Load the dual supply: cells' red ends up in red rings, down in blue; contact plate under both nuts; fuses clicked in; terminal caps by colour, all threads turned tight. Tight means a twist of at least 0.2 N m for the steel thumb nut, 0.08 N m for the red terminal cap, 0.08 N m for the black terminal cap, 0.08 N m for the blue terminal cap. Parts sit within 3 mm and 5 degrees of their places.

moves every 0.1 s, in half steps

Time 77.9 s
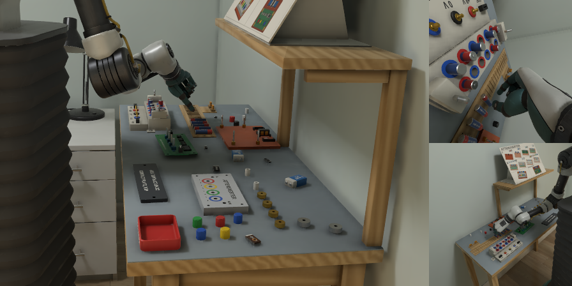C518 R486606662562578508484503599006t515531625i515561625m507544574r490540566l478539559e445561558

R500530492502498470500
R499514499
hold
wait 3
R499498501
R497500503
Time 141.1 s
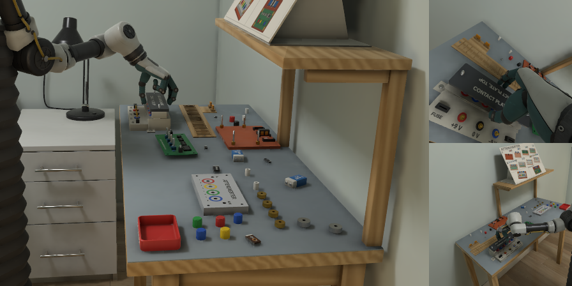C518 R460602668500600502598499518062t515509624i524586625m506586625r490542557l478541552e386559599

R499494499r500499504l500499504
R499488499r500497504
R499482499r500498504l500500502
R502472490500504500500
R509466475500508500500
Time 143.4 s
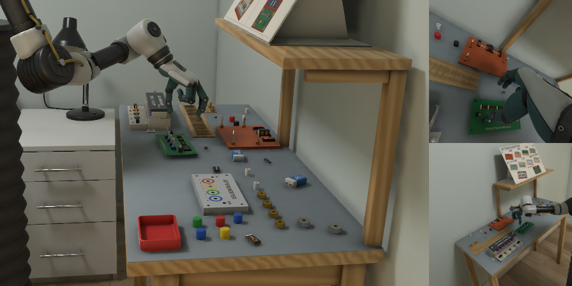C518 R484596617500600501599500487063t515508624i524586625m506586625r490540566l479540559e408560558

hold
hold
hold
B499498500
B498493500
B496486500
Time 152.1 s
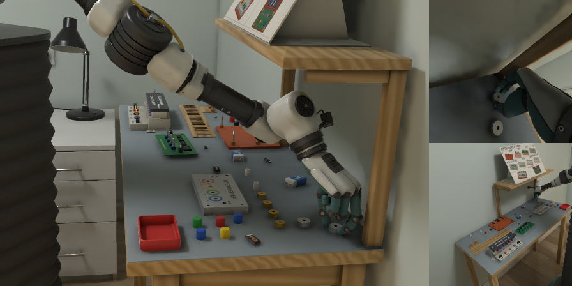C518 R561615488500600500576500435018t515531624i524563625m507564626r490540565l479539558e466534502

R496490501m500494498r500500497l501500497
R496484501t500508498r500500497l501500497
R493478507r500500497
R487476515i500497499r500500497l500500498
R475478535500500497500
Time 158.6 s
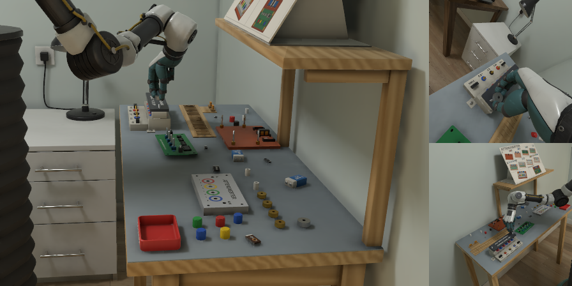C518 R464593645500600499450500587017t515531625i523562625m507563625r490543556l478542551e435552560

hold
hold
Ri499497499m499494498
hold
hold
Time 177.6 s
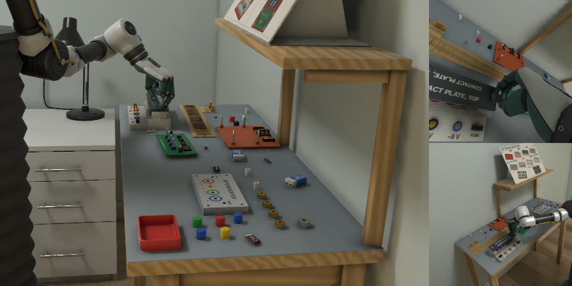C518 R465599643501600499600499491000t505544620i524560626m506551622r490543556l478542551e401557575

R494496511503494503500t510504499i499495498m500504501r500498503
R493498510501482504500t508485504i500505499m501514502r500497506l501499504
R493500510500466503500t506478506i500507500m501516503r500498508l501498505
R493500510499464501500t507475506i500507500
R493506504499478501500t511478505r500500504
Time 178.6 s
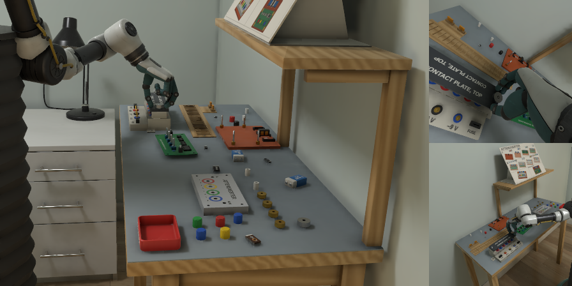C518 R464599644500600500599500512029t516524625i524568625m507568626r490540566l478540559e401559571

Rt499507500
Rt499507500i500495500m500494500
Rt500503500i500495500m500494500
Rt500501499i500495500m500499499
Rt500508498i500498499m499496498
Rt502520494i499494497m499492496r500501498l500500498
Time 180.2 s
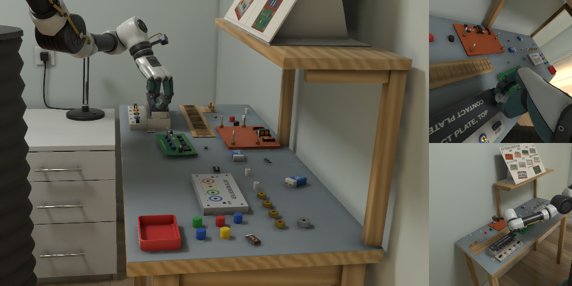C518 R464599645500600499570499428012t505533623i524559624m507561625r490541558l479540553e408543592

Rt519529489r499501499
hold
Rt514522493i498491497m498488495l500501500
Rt504508498i499497499m499496498r501500500l500500501
Rt499499500i500501500m500501500
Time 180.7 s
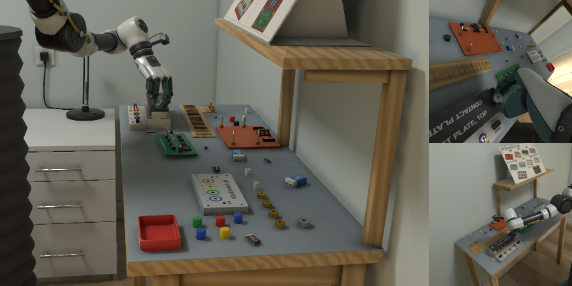C518 R464599644500600500568500427013t507532624i524560625m507561625r490541557l478541552e408543592

Rt500497500i500503500m500503500l500499500
Rt501495500i500505500m500505500
Rt506492500i500510500m499509499r499499504l501499502
Rt508493501i500507501m499506500l501498503
Rt507497500r499501505l501499505
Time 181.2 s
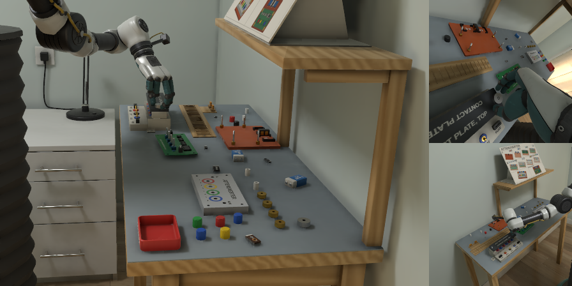C518 R464599644500600500568500427031t511523624i524569625m507570625r490540560l479539554e408543592

Rt504500500r500500505l500500504
R497492500r500500504l500500502
R499484499r500499503l500500502
R503474500500498500500
R511470497499494499500r500500501
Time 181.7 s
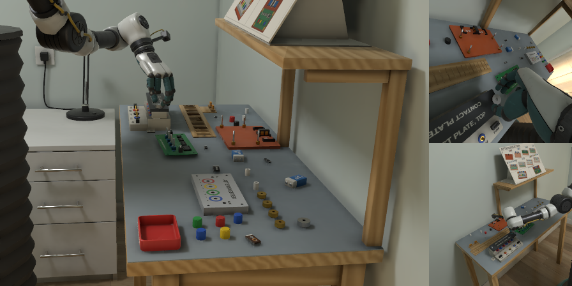C518 R465596645500600500569500428032t514523624i524570626m507570625r490540565l479539558e408543592

R541472485500486494500l500500501
R573482469502478493500
R592494442502476493500
R593504421502480493500
R590508403499482493500
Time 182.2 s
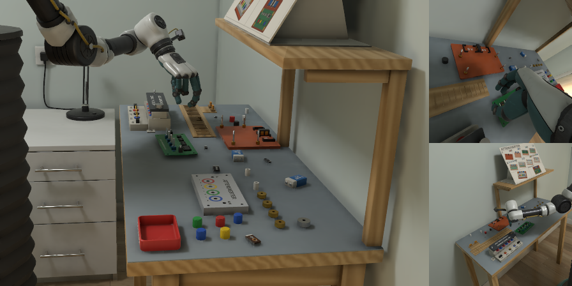C518 R486594631505600501580496441032t514523624i524570626m507570625r490540566l478539559e417550581

R581508397500484494500
R574510393499486496500
R570512388500490497500
R564512385500492497500
R563512381499492499500
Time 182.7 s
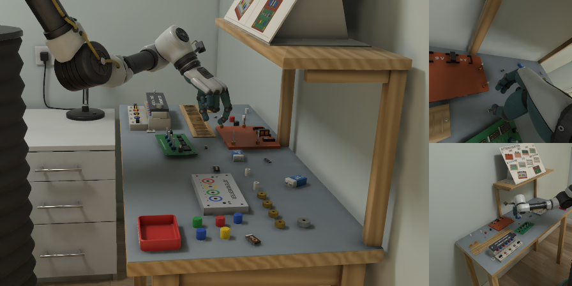C518 R505598603508600501586494450032t514523624i524570626m507570625r490540566l478539559e430557553

R560510381
R557510381500496500500
R553510379500496500500
R552510378499496501500
R551510377
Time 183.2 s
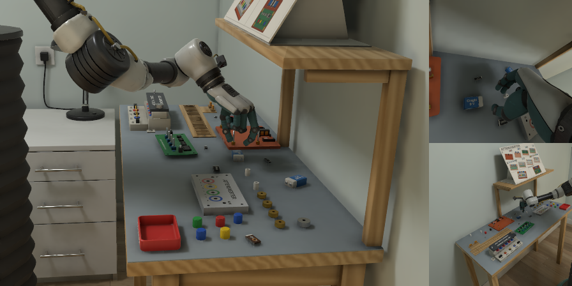C518 R520602571507600501588494454032t514523624i524570626m507570625r490540566l478539559e444548520

R549510375500498503500
R548510376500498503500
R548508374499498504500
R545508374
R543508375499498501500
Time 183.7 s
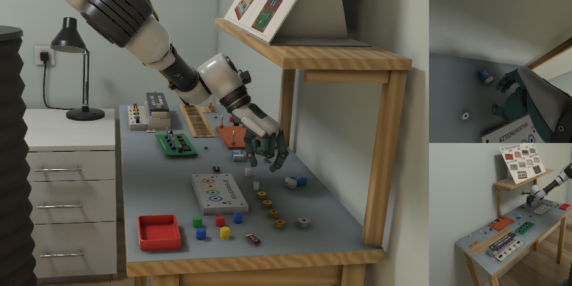C518 R533605538504600501589497455032t514523624i524570626m507570625r490540566l478539559e457522498

R542508374499500504500
R539508371499500504500
R539508371
R535508372499498501500
R531504385499498504500
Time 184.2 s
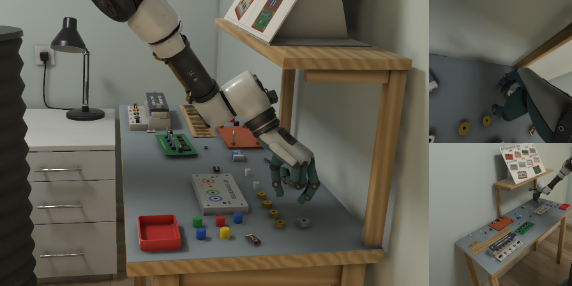C518 R544609505501600501590499456032t514523624i524570626m507570625r490540566l478539559e460510493

R523502403
R514500434499498501500
R505500459
R500496483
hold
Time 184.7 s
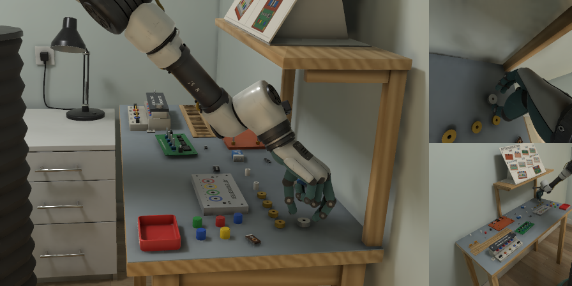C518 R547610491500600500590500457032t514523624i524570626m507570625r490540566l478539559e457515493

hold
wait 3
R494492506
R493492507
hold
hold
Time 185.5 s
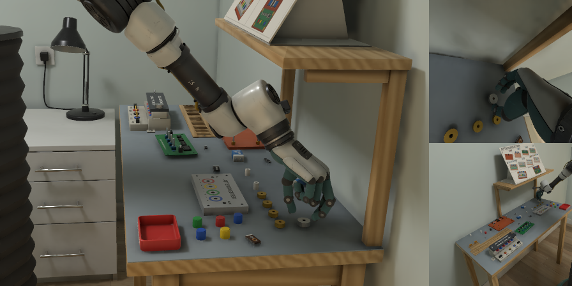C518 R547610492500600500590500457032t514523624i524570626m507570625r490540566l478539559e457515492

hold
R496496504
R497502506
R496510504
R494514503
R494514503
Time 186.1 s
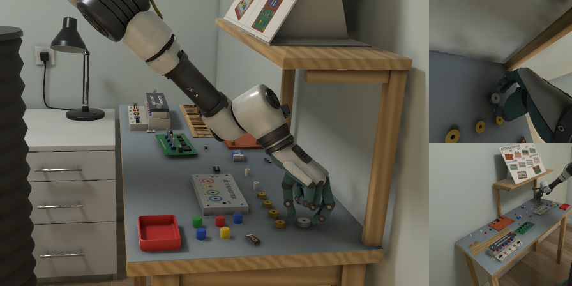C518 R547613492500600500590500457032t514523624i524570626m507570625r490540566l478539559e456519494

R496512504
hold
R496498501
R496494501
hold
Rt501504501i500494500m500495500
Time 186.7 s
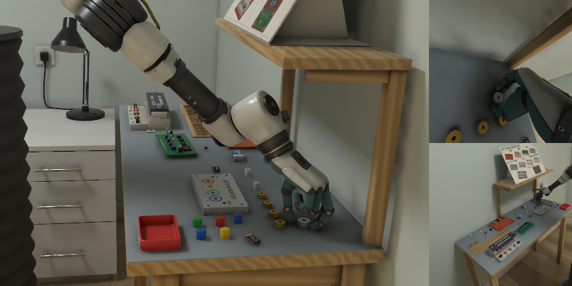C518 R547615492500600500590500457031t514523624i524569626m507570625r490540566l478539559e455523496

hold
Rt500504501i500493500m500495500
Rt500506500i500493500m500495500
Rt500506500i500493500m500495500
Rt500502499i500498499m500495500
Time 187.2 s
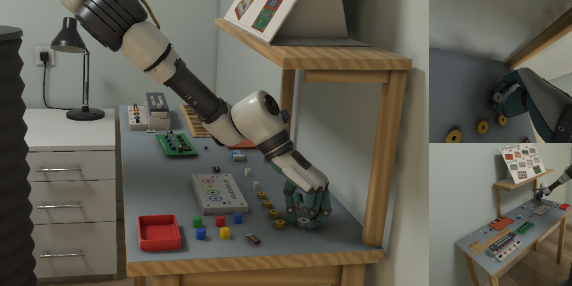C518 R547615493500600500590500457019t515528625i524561626m507563626r490540566l478539559e455523496

Rt501505498i499496498m500499499
Rt501510497i499495498m499498498r500500499l501501499
Rt502515497i499493499m499496498r500500497l501501497
Rt502515496i499493498m500495498
Rm500494498r500500497l501500497
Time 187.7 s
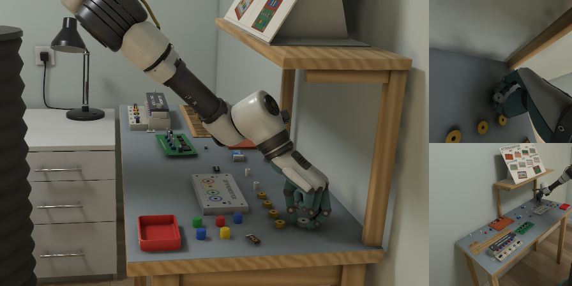C518 R547615492500600500590500457017t515529625i524560626m506562625r490540563l479540557e455523496

R494488503r500500497
R496480504t502513497i498492498l500500498
R494472517r500500497l500500498
R489468538
R481468579500498497500r500501497l500501498
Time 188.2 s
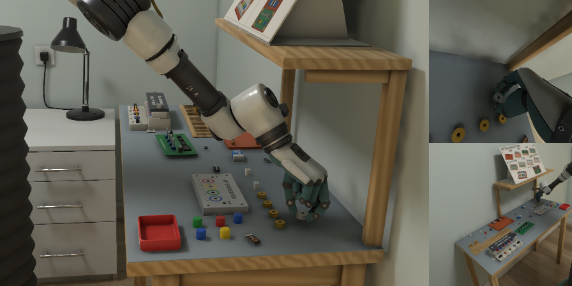C518 R546612496500600500590500457016t515529625i524560626m506562625r490540559l479540554e457517493

R472470615
R468472637500500497500
R465474637500500497500r500501498l500501499
R461476638501500496500
R458478635
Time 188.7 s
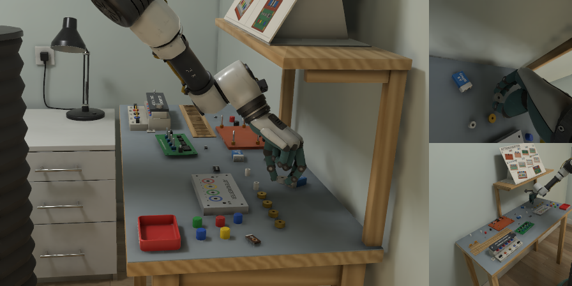C518 R540606525503600500590497457016t515529625i524560626m506562625r490542557l478541552e460514496

R456480634501492499500r499501499l500501499
R456480631500484497500
R454480628500478497500
R449480626499472499500
R447480621499468499500
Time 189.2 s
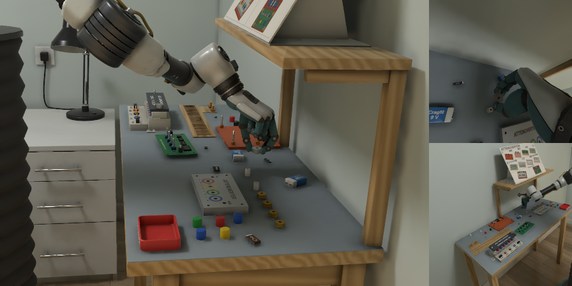C518 R528601562505600501596495471016t515529625i524560626m506562625r490543556l478542551e453534506

R441480618499464499500
R438478612499458499500
R433478606497454500500
R429478596497448500500
R425476586499444501500
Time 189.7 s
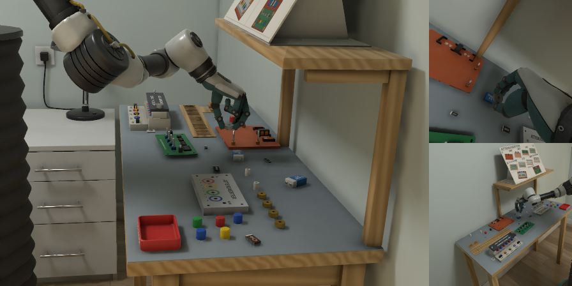C518 R511596591506600501599494510016t515529625i524560626m506562625r490543556l478542551e443548517

R421476571497438503500
R415476556496432504500
R412476535497426506500
R415476515498424507500
R425480494500428506500
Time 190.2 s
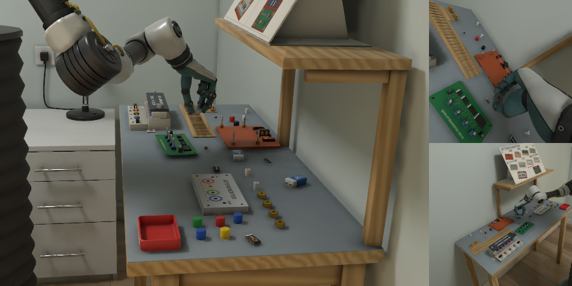C518 R490590603503600500576498565016t515529625i524560626m506562625r490543556l478542551e442547511

R441486485499436504500
R462492484499454504500
R482494493499472504500
R493496498500486503500
hold
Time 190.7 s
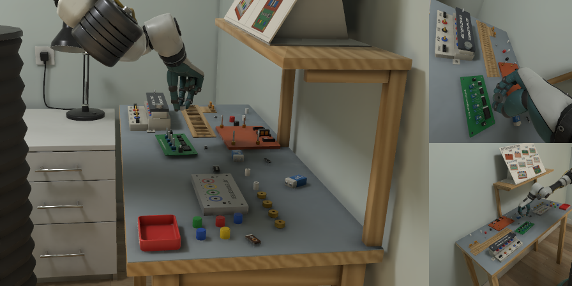C518 R481588601500600500548500588016t515529625i524560626m506562625r490543556l478542551e453530501

hold
hold
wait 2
R500500500
R501502499
hold
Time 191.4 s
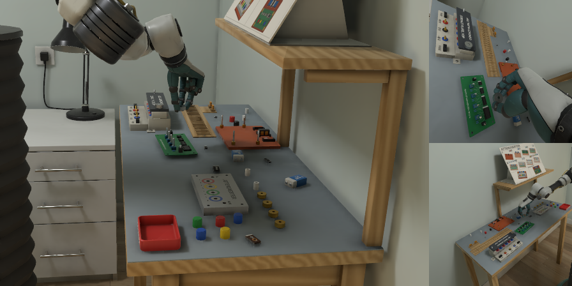C518 R482589600500600500547500588016t515529625i524560626m506562625r490543556l478542551e453530500

hold
hold
B502501502
B509502509
B519504520
B529506530
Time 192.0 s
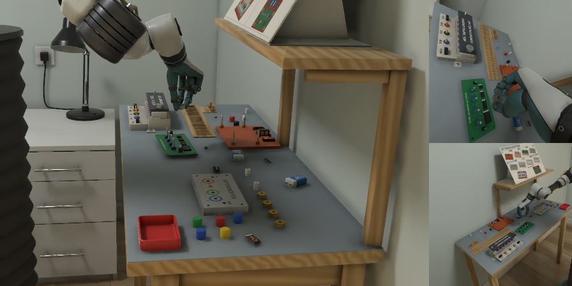C518 R481588606500600501545499589016t515529625i524560626m506562625r490543556l478542551e455530507

B537508539
B543510545
B547511550
B549511552
B548511551
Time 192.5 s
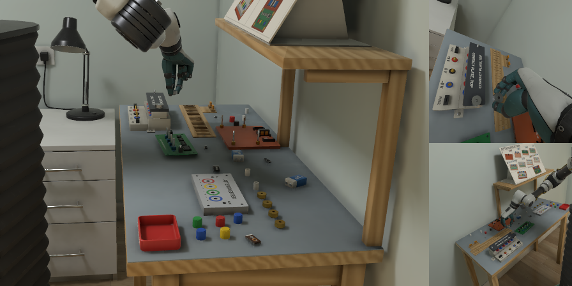C518 R472589651500600500529500596016t515529625i524560626m506562625r490543556l478542551e463530547

B546511548
B541510544
B535508538
B526506528
R499496493 B518504518
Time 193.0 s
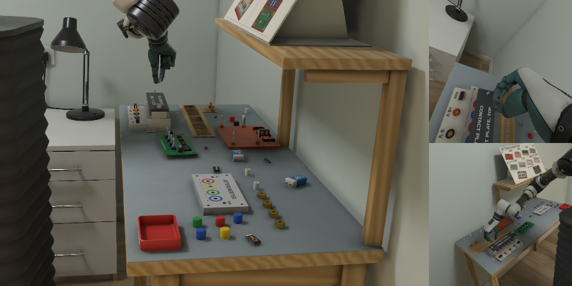C518 R457589689500600500515500599016t515529625i524560626m506562625r490543556l478542551e464529585

hold
hold
hold
hold
hold
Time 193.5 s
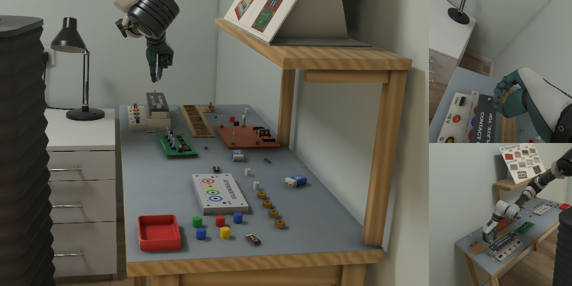C518 R456589691500600500514500599016t515529625i524560626m506562625r490543556l478542551e464530588

hold
hold
hold
hold
hold
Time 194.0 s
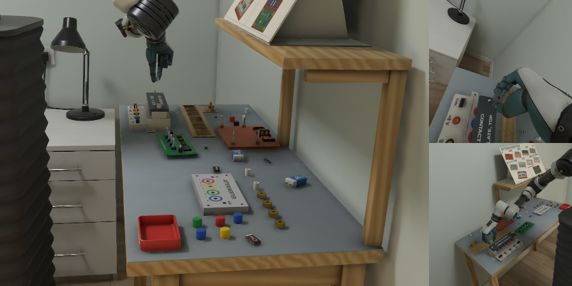C518 R456589692500600500514500599016t515529625i524560626m506562625r490543556l478542551e463530588

R497498500500492500500
R497500503500480500500
R499504504500462500500i498491497m500495498r500501500
R500506503500448500500
R500506503500440500500
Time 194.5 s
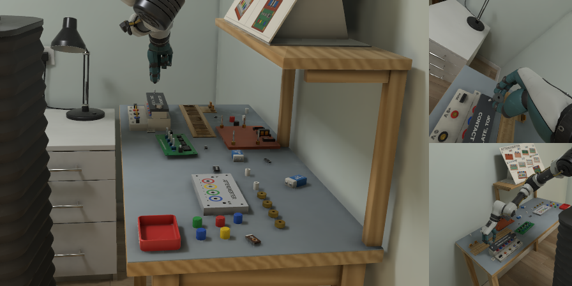C518 R456590692500600500489500599016t515529625i524560626m506562625r490543556l478542551e468523590

R500504503500440500500
R499504504500450500500
R497506503500460500500
R494508500500476500500
R496508499
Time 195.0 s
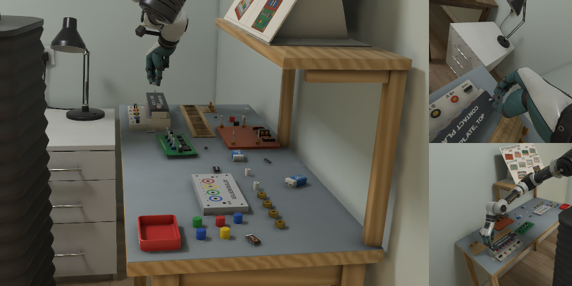C518 R456592692500600500451500587016t514529625i524560626m507562625r490543556l478542551e469522595

hold
hold
hold
R499498501
hold
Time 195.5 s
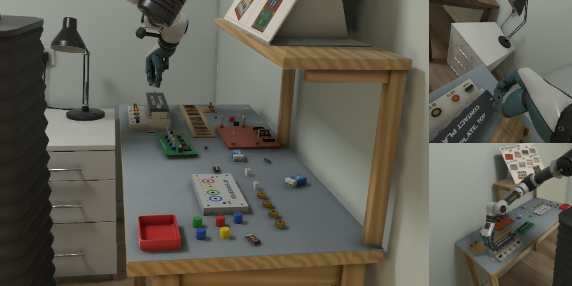C518 R456594692500600500451500587016t514529625i524560626m507562625r490543556l478542551e468523595

R496500501499500501500
R493504498496500504500
R493510498
R496514499
R497514500
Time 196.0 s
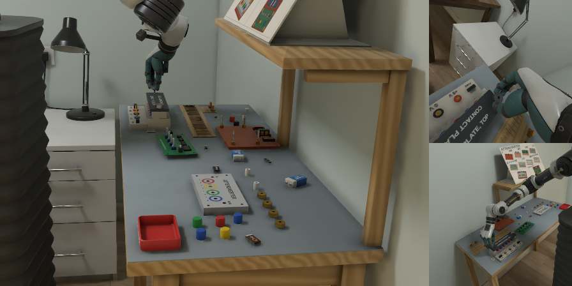C518 R455596692498600498451501587016t514529625i524560626m507562625r490543556l478542551e466527596

R497512500
R497508500
hold
hold
R500498500500528497500
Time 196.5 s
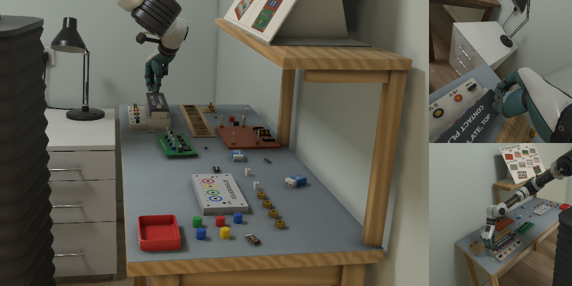C518 R455598692498600498452501588016t514529625i524559626m507562625r490543556l478542551e465530596

R500500500501556496500
R499500499503572494500
R499500499503578497500
R500500500501584499500
R500500500499590499500
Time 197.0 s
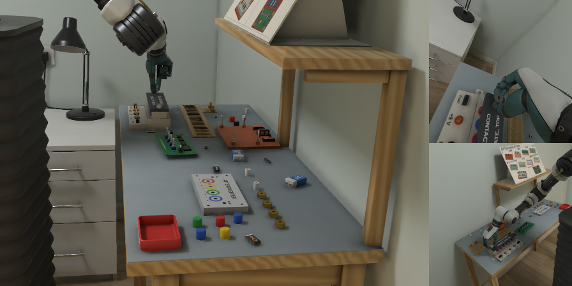C518 R456598692499600500517500599016t514529625i524559626m507562625r490543556l478542551e455540588

R500500500499600499500
R500500500499604499500
R499498499499604499500
R497498500499574499500
R497498500499536499500
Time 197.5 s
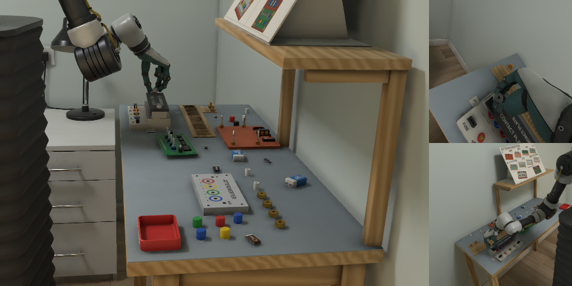C518 R456598692499600500582500558016t514530625i524559626m507563625r490543556l478542551e429560597

hold
hold
R508498520500484500500t503508498i499494498m500496499
R513498540500470500500t500502500i500499500m500499500
R512496547501462499500t500501500i500504501m500504501
